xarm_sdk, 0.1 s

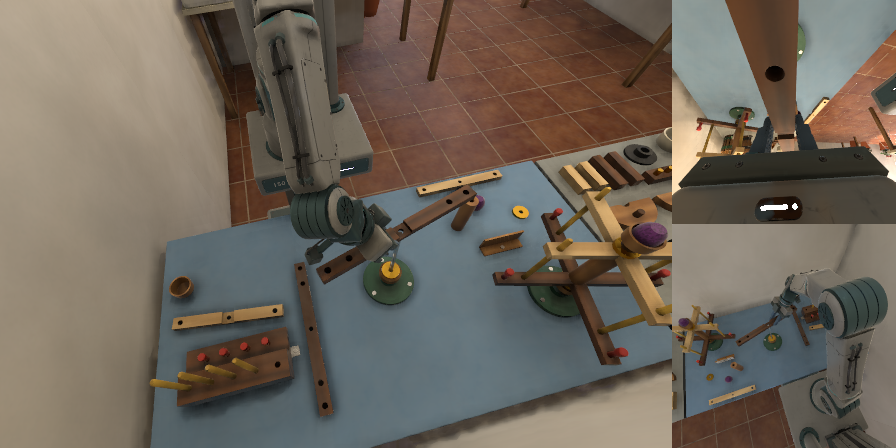R 498 133 278, -15 55 -82, -96 -29 -1, 30. Base. Camera 767 -11 799, -53 9 -84, 24 97 -5
arm.set_servo_cartesian([498.5, 132.8, 278.2, -179.0, 34.7, -72.6])
arm.set_gripper_position(229)
base.move(0.0, 0.0, 0.0)

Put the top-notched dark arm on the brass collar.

arm.set_servo_cartesian([498.8, 132.8, 270.4, -179.2, 34.8, -72.6])
arm.set_gripper_position(4)
